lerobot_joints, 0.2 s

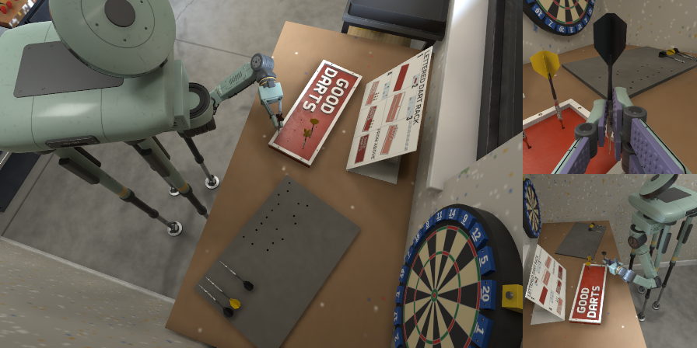R joints -104 39 71 134 53 88 45, 508 -3 116, 12 -97 -20, -99 -13 0, 5. Torso joints 608. Base. Camera 406 -584 1096, 2 37 -93, 99 -11 -3
{"j1.pos": -104.0, "j2.pos": 39.1, "j3.pos": 70.8, "j4.pos": 133.8, "j5.pos": 52.8, "j6.pos": 88.5, "j7.pos": 45.2, "grip.pos": 5, "t1.pos": 607.7, "forward.pos": 0.0, "left.pos": 0.0, "turn_left.pos": 0.0}

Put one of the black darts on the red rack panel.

{"j1.pos": -100.2, "j2.pos": 38.3, "j3.pos": 72.2, "j4.pos": 130.6, "j5.pos": 55.8, "j6.pos": 86.6, "j7.pos": 46.7, "grip.pos": 0, "t1.pos": 607.7, "forward.pos": 0.0, "left.pos": 0.0, "turn_left.pos": 0.0}
